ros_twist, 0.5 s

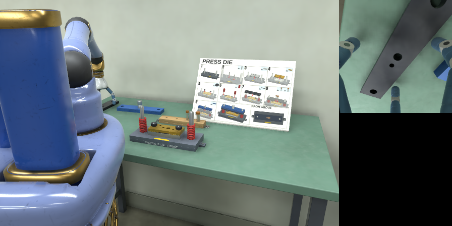R 661 110 25, -2 0 -100, -39 -92 1, 124, tips 0 -70 147, 61 35 147, -61 35 146. Base. Camera -707 -299 469, 94 3 -34, 3 -100 -3

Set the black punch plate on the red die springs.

twist: {linear: {x: -0.001, y: -0.001, z: -0.018}, angular: {x: 0.00, y: 0.00, z: 0.00}}
gripper: {position: 0.120}
thumb: {thumb_x: 0.000, thumb_y: 0.015, thumb_z: 0.001}
index: {index_x: 0.000, index_y: 0.000, index_z: 0.000}
middle: {middle_x: 0.006, middle_y: -0.003, middle_z: -0.002}
cmd_vel: {linear: {x: 0.000, y: 0.000}, angular: {z: 0.000}}
